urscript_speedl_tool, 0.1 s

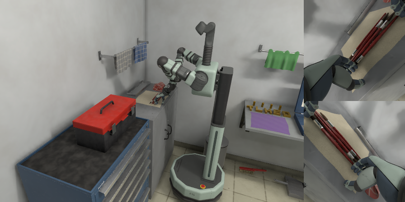R 158 816 1822, 1 100 0, -92 1 38, 34, tips 12 16 104, 18 62 105, 3 63 105, -10 63 102. L 84 814 1635, 0 100 0, 94 0 -35, 34, tips 12 -16 104, 17 -63 106, 3 -62 106, -10 -63 102. Base. Camera 1734, 1 44 90, 100 -2 0

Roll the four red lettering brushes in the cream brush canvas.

speedl(in_tool([-0.003, -0.004, 0.022, 0.00, 0.00, 0.00]), a=5) # right
rq_move(147) # right
set_thumb([0.000, 0.000, 0.000]) # right
set_index([0.000, 0.000, 0.000]) # right
set_middle([0.000, 0.000, 0.000]) # right
set_ring([0.000, 0.000, 0.000]) # right
speedl(in_tool([0.010, 0.001, 0.021, 0.00, 0.00, 0.00]), a=5) # left
rq_move(149) # left
set_thumb([0.000, 0.000, 0.000]) # left
set_index([0.000, 0.000, 0.000]) # left
set_middle([0.000, 0.000, 0.000]) # left
set_ring([0.000, 0.000, 0.000]) # left
set_base([0.000, 0.000, 0.00])
